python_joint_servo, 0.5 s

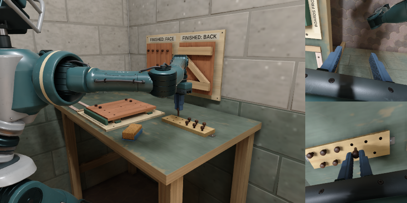R joints 79 81 -71 87 -92 98 -145, 415 -523 92, 0 0 -100, 50 87 0, 14. L joints 91 37 -77 131 -81 100 -32, 303 103 116, 1 0 -100, -80 61 0, 61. Torso joints 309. Base. Camera -481 -709 361, 91 32 -26, 33 -94 -1
right.servo_j([1.383, 1.416, -1.241, 1.519, -1.605, 1.710, -2.522])
right.gripper.move(0.014)
left.servo_j([1.585, 0.640, -1.351, 2.292, -1.418, 1.740, -0.557])
left.gripper.move(0.061)
torso.move(0.309)
base.move(0.000, 0.000, 0.000)

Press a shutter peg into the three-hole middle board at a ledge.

right.servo_j([1.494, 1.175, -1.304, 1.527, -1.608, 1.770, -2.274])
right.gripper.move(0.000)
left.servo_j([1.582, 0.641, -1.354, 2.292, -1.422, 1.738, -0.558])
torso.move(0.310)
